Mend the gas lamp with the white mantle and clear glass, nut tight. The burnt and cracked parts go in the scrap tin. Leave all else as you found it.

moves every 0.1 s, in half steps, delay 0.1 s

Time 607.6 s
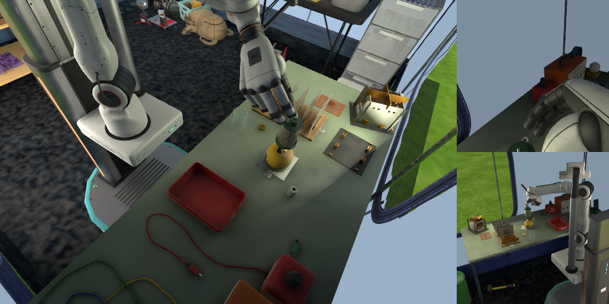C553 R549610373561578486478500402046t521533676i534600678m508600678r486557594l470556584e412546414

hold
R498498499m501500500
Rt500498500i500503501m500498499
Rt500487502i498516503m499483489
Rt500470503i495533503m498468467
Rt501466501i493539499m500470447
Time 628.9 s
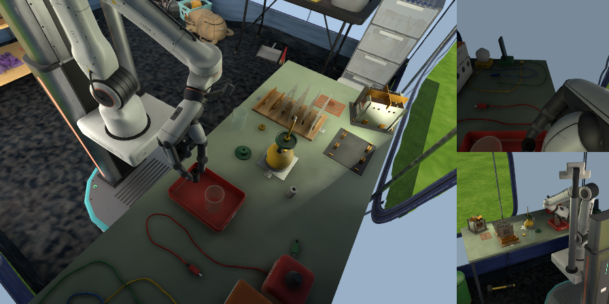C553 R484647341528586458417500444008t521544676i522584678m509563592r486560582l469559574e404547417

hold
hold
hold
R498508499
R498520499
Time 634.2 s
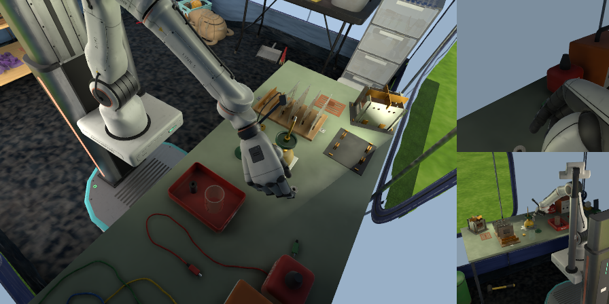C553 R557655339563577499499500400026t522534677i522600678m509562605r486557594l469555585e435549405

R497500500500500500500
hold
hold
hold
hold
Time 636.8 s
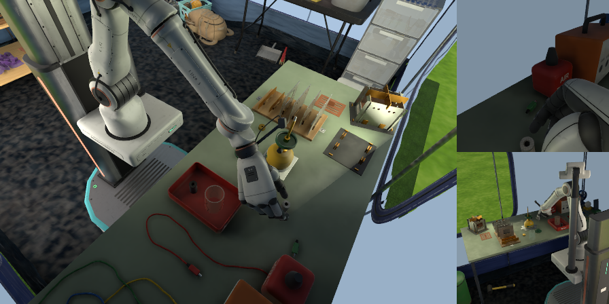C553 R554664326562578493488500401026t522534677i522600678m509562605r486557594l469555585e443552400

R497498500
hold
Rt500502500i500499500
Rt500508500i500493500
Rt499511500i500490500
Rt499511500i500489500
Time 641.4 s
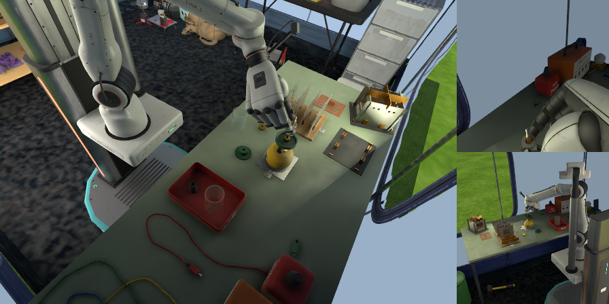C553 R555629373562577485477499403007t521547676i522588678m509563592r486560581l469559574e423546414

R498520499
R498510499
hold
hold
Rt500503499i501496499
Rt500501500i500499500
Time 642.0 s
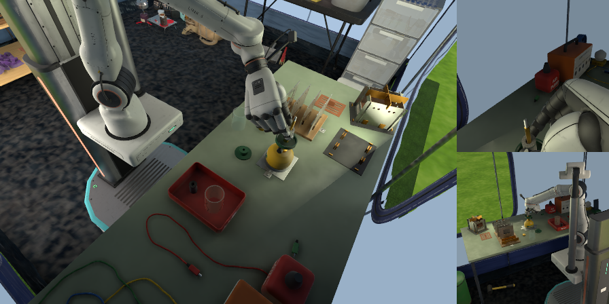C553 R555632373561578485478499403007t521547676i522588678m509563592r486560581l469559574e424546414

R497498500t500499500i500501500
Rt500499500
Rt500498500i499502500
Rt500497500i499502500
Rt500493500i499506500m500500502r500499502l500499502
Rt500488500i500511500m500501505r500497504l501498505
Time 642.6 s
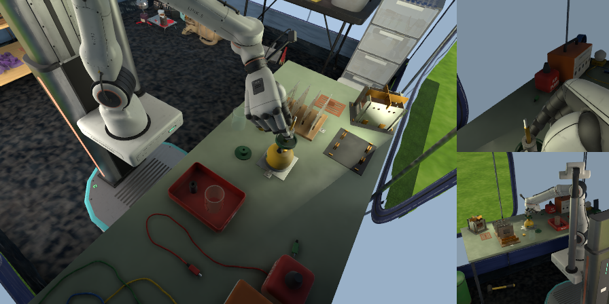C553 R555632373561578485478499403014t521543676i521592678m509563592r486560582l469558575e424546414

Rt500484500i500515500m500501506r500496505l500499505
Rt500482500i500517500m499501506r500497505l500501504
Rt500484500i500515500m499499507r500498504l500500504
Ri500509500m500498506r500500503
Rm500498504r500500503
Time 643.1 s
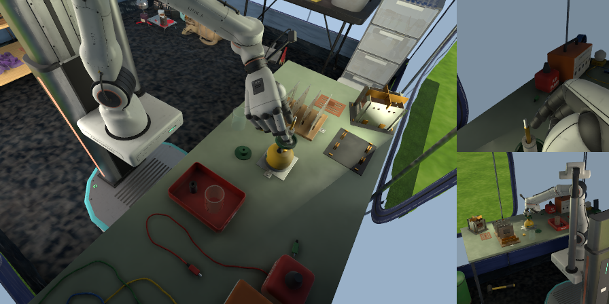C553 R555632373561578485478499403048t521520676i521615678m509563602r486555589l469557581e424546414

Rl501499501
Rm500500501r500501502l501499501
Rr500501502l501499501
Rr500501502l501499501
hold
R497496500r500501501l500500501
hold
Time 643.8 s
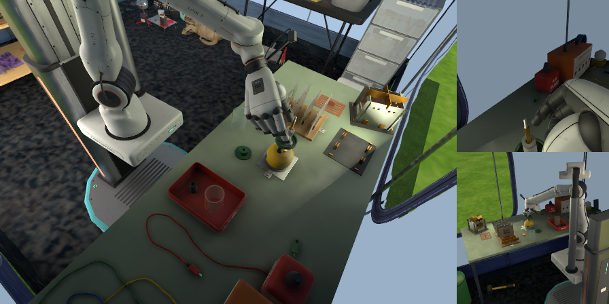C553 R555631373561578485478499403051t521517676i521616678m509562605r486557594l470556584e424546414

R496494499
R492488501
R485482504
R471482516
R458486529
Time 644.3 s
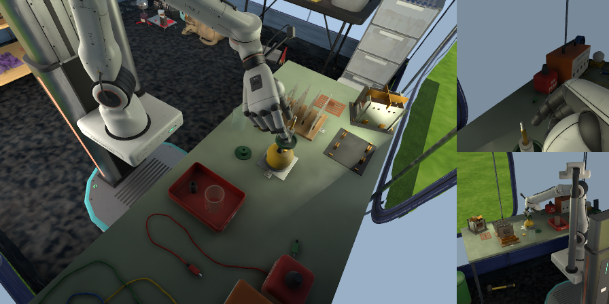C553 R550628375561577485478499403051t521517676i521616678m509562605r486557594l470556585e419546414

R444498548
R436510562502498501500
R434518568
R432526571
R435528571502498501500
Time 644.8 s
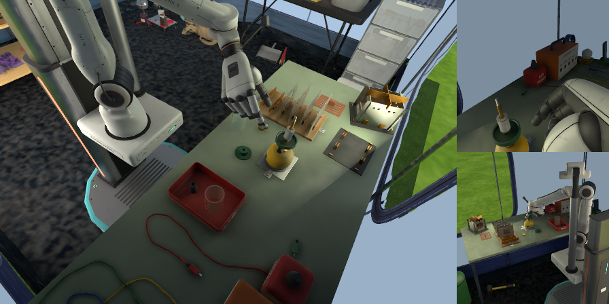C553 R535631391562577485478499402051t521517676i521616678m509562605r486557594l470556585e405546412

R435530571
R436534572
R440538570
R449540562
R460540550503498502500
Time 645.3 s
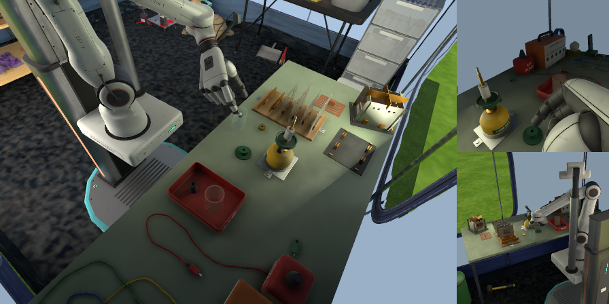C553 R518640409562577485478499402051t521517676i521616678m509562605r486557594l470556585e402547406

R478534533
R494526515
R501514506
R500502500502498501500
hold
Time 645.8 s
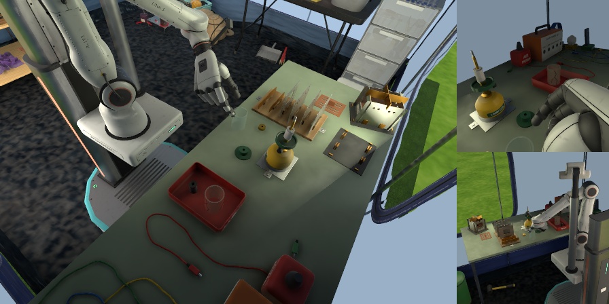C553 R515646414562577487479499402051t521517676i521616678m509562605r486557594l470556585e405547407

hold
R505510496
R509524494
R516536492
R519538492
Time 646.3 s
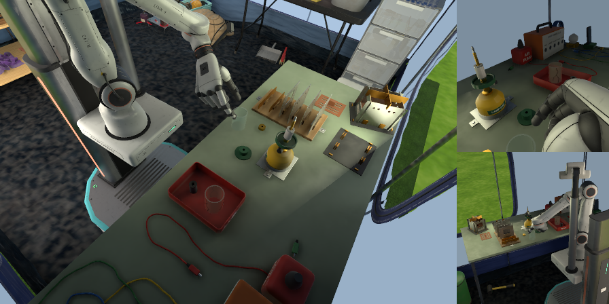C553 R518652413562578487479500402051t521517676i521616678m509562605r486557594l470556585e409546410

R518534493
R512524494
R505512496
hold
hold
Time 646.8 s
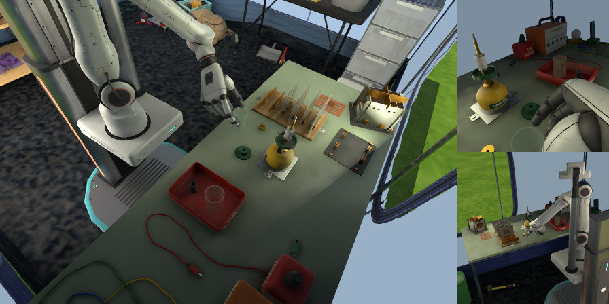C553 R520656412562578487480500402051t521517676i521616678m509562605r486557594l470556585e414546413

hold
Rt500506500i500494500
Rt500512500i500489500
Rt500512500i500488500
Rt500510500i500488500
Rt500509500i500495500
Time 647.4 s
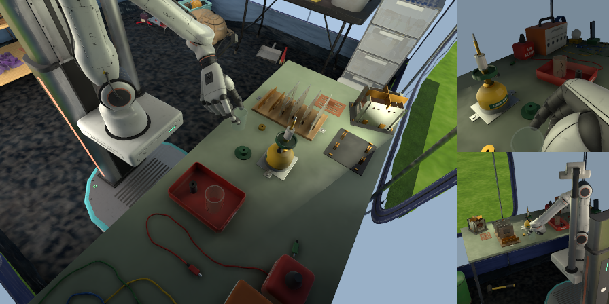C553 R520656413562578487480500402032t521529677i521603678m509562605r486557594l470556585e414546413

Rt500498500i500499500
Rt501501499i501495499m500500499r500500499l501500499
Rt501505499i501489498m500500495r500500496l501500496
Rt501510498i501489498r500500496
Rm500500495r500500496l501501496
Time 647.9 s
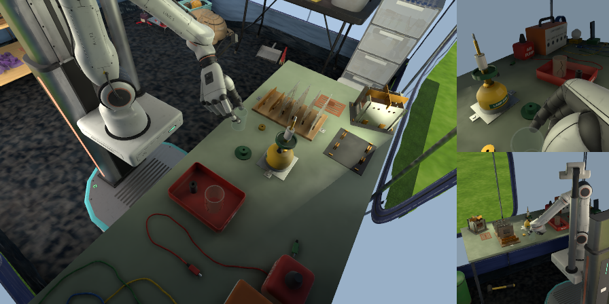C553 R520656413562578487480500402031t521529676i522601678m509562600r486557590l470556581e414546413

R500492500t501513498i501490498m500500496r500500496l501501496
R498482499i501489498m500500496r500500496
R500460497t500512498m500500496r500501496l500501497
R502436494m500500496r500501496l500501497
R508418489m500500496r499501496l500501497
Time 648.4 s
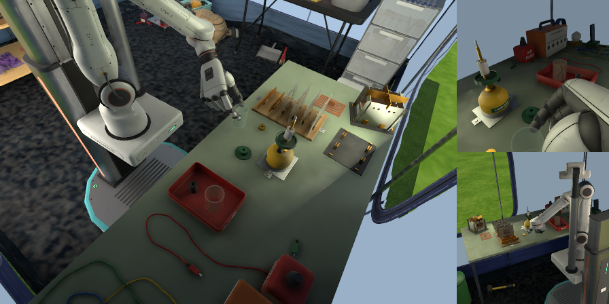C553 R521648412562578487480500402030t521530676i521601678m509562594r486557584l470558576e409546410

R514408478m500500496r499501496l500501497
R523404470
R528408463m500502498r500502498l500501498
R532414457
R537416450
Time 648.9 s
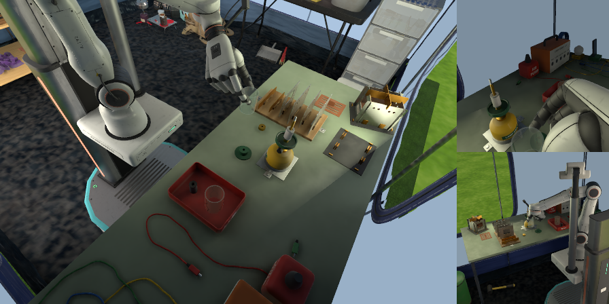C553 R528621403561578488480500402031t521530676i521601678m509564590r486559580l469559572e400547407

R541420446m500500499r499502499
R546426442497504498500
R548430439
R549434437
R551438435500502497500
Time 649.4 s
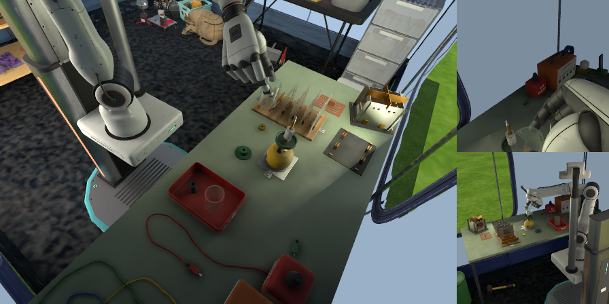C553 R542602387561578487479500402031t521530676i521601678m509564589r485561579l469560572e403547412

R552442434
R551456435
R545478444
R535506456
R520534473
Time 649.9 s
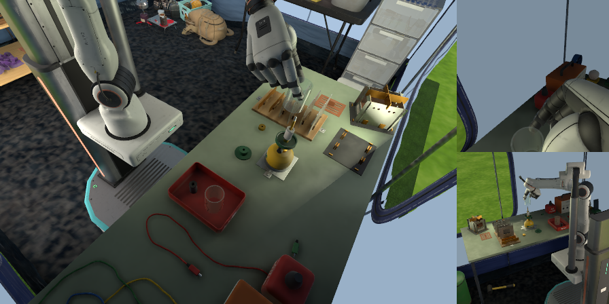C553 R554596373561578487479501402031t521530676i521601678m509564589r485561579l469560572e414546414

R510554487
R502562497
R499562502
R497558500
R497558500
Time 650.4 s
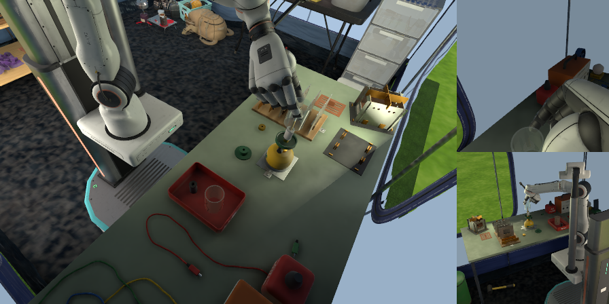C553 R555610372562578486478500402031t521530676i521601678m509564589r485561579l469560572e417546414

R498558499
R497552500
R498538499
R497520500
R497508500
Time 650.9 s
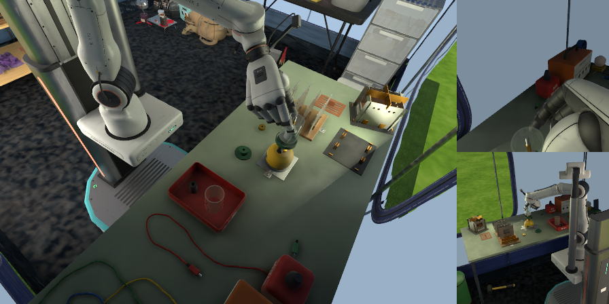C553 R555623372562577486478500402031t521530676i521601678m509564589r485561579l469560572e420546414

hold
R497498498
hold
R497502500
R500510503
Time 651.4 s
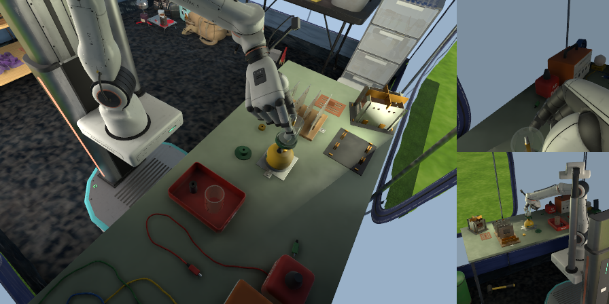C553 R554623372562578486478500402031t521530676i521601678m509564589r485561579l469560572e420546414

R500516503
R499518502
R497514500
hold
hold
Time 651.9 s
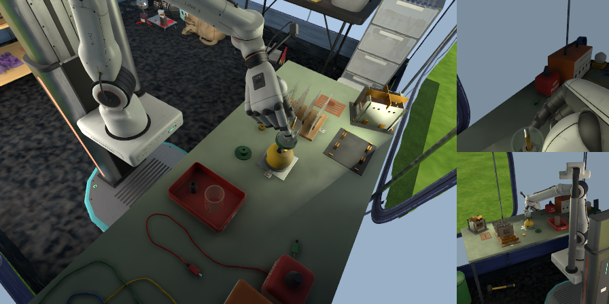C553 R555627372562578486478500402031t521530676i521601678m509564589r485561579l469560572e421546414

Rt501508499i501492499
R498498499t500503500i500497500
Rt500499500i500501500
R497496498t500499500i500501500
R496496499t500498500i500502500
R496494499t500498500i500502500
R492488501t500495500i500506500m500499503r500499502l500499502
R485482504t500495500i500507500m500499508
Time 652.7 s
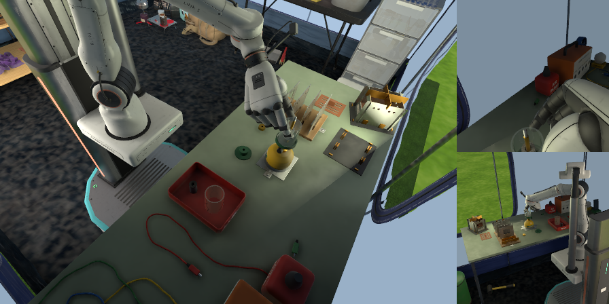C553 R554626372562578486478500402036t521527676i521604678m509564589r485561579l469559572e420546414

R470488507500502500500m500498510r500497508l501497507
R454502511500506500500m500499510r500498506l501499504
R440526517500510500500m500500508l501498507
R429550522500512500500r500500503l501499506
R423566523500512500500l501498504
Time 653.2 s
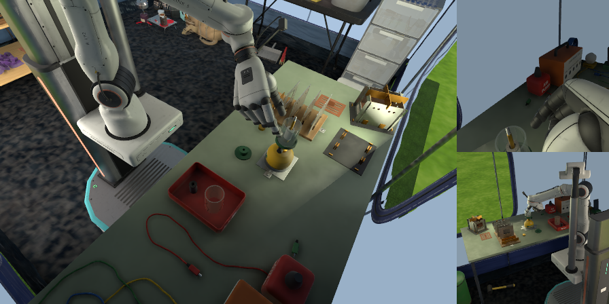C553 R542628375561577483473500404043t521522676i521611678m509562604r486558587l469556581e411546413

R425570524502512501500m500500501r500500503l501500502
R426576522502512501500r500500503l501500501
R432578521502512501500r500500503
R442576517502512501500r500500503l500500501
R456570512500510503500
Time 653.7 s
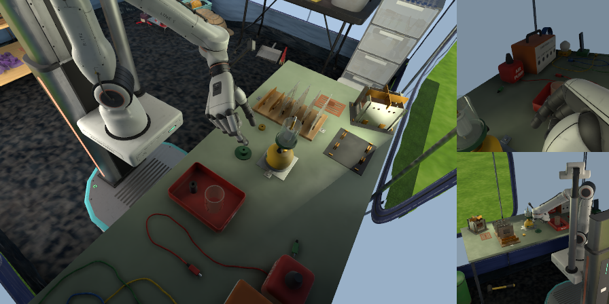C553 R523648381559577476462500408043t521522676i521611678m509562605r486557592l470555584e409546413

R476554505502506504500
R493534500
R500516497
hold
hold
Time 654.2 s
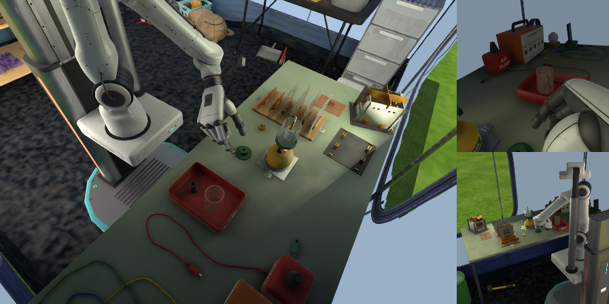C553 R518658382557578474458500409043t521522676i521611678m509562605r486557594l469555585e415546414

hold
R504508498t500506500i500494500
R511518496i500489500
R518528493t500505500i500494500
R522532491t500504500i500495500
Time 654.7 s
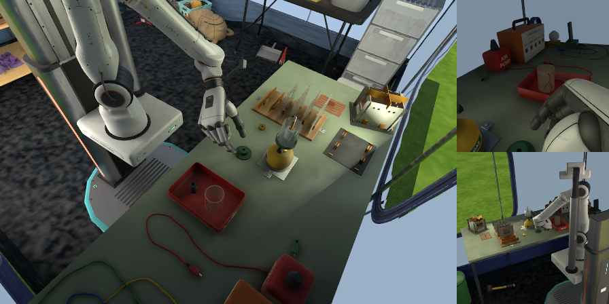C553 R520661381557578474458500409034t521527676i521603678m509562605r486557594l469555585e420546415

R519528492t500504500
R512520494t500504500
R504510498i500496499r500500499l501500499
Rt501506499i501493498m500500497r500500497l501501497
R498498499t501501500i500501500m500500501r500499500l501500500
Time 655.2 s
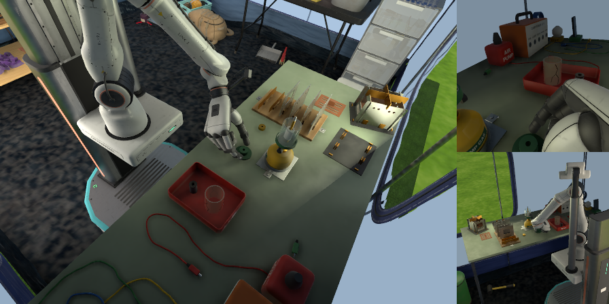C553 R524667380557578474458500409026t521532676i522598678m509562605r486557593l470555584e427547416

Rr500500501l500500501
Rt500498501r500500502
R498498499
R500496500
hold
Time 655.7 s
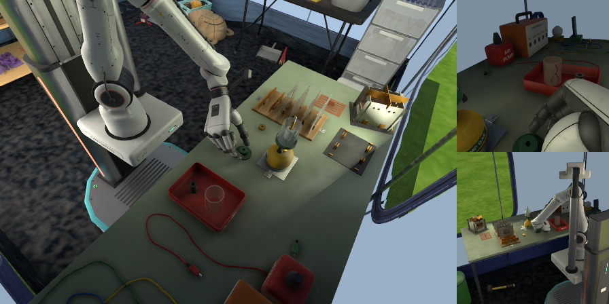C553 R524667380557578474458500409027t522533677i522600678m509562606r486557594l470556585e427547416

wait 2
Rt500507500i500494500
Rt500513500i500489500
Rt500513500i500488500
Rt500501499i500498499
Rt500504498i500495498m500500498r500500499l501500499
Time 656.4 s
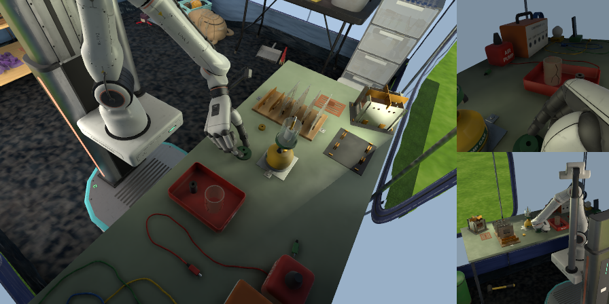C553 R524667380557578474458500409012t522543677i522592679m509562606r486557594l470556585e427547416

Rt500510497i501490497m500499495r500500496l501500496
Rt501515496i502486496
Ri502487497m500500495r500500496l501501496
R498492499t502514496m500500495r500500496l501501496
R498480499m500500495r500501496
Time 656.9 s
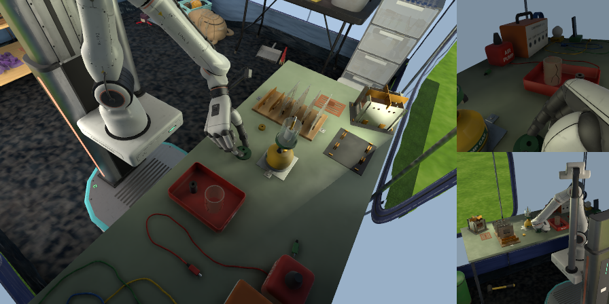C553 R524667380557578474458500409011t521544676i522590678m509561599r486557589l470556580e426547416

R498460499m500500496r500501496l500501497
R500438497i502486496m500500496r500501496l500501497
R502416497m500500496r500501496l500501497
R505400496m500501496r499501496l500501497
R508396496
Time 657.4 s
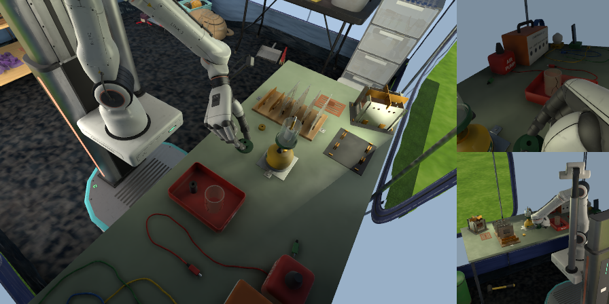C553 R525651380557578474459500409010t521544676i522591678m510561592r486558582l470558574e413546413

R512396494498498499500m500502498r499502498l500501498
R518396493498496499500
R523396490498496499500
R531402488498494499500
R542406487498492499500
